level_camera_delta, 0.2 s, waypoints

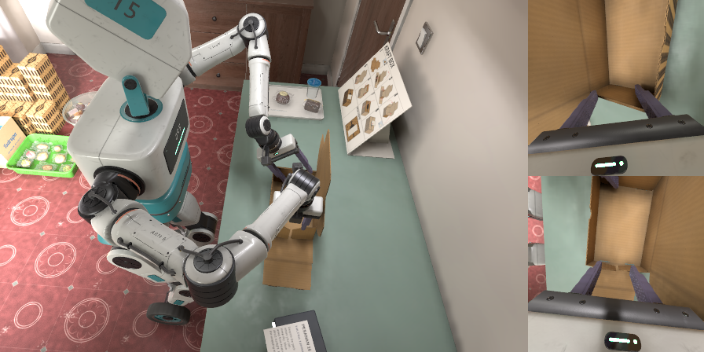R 127 838 480, 1 99 16, 99 1 -12, 67. L 161 860 691, 56 83 -1, -83 56 -3, 89. Base. Camera 927, 4 78 62, 100 -5 0

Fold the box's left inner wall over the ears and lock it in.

R505492496498500499499 L496483487497493499501 B500500500
